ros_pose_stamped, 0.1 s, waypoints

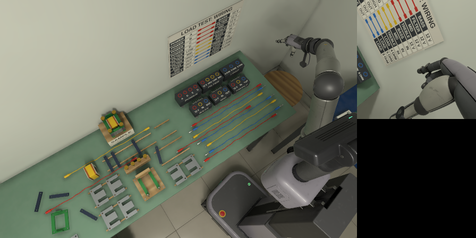R 444 -481 363, 28 -19 -94, 96 6 27, 60, tips 13 -11 103, 13 88 104, 5 37 62, -8 33 55. Base. Camera 232 446 1329, 28 -28 -92, -69 -72 1
pose: {position: {x: 0.4435, y: -0.4808, z: 0.3628}, orientation: {x: 0.685, y: 0.708, z: 0.031, w: 0.168}}
gripper: {position: 0.0601}
thumb: {thumb_x: 0.0127, thumb_y: -0.0106, thumb_z: 0.1032}
index: {index_x: 0.0133, index_y: 0.0877, index_z: 0.1044}
middle: {middle_x: 0.0049, middle_y: 0.0366, middle_z: 0.0625}
ring: {ring_x: -0.0085, ring_y: 0.0334, ring_z: 0.0553}
base: {forward: 0.0000, left: 0.0000, turn_left: 0.000}

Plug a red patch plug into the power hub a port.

pose: {position: {x: 0.5114, y: -0.4345, z: 0.3566}, orientation: {x: 0.690, y: 0.679, z: 0.028, w: 0.249}}
thumb: {thumb_x: 0.0125, thumb_y: -0.0103, thumb_z: 0.1033}
index: {index_x: 0.0138, index_y: 0.0890, index_z: 0.1043}
middle: {middle_x: 0.0047, middle_y: 0.0363, middle_z: 0.0629}
ring: {ring_x: -0.0085, ring_y: 0.0334, ring_z: 0.0552}
base: {forward: -0.0002, left: 0.0001, turn_left: 0.000}
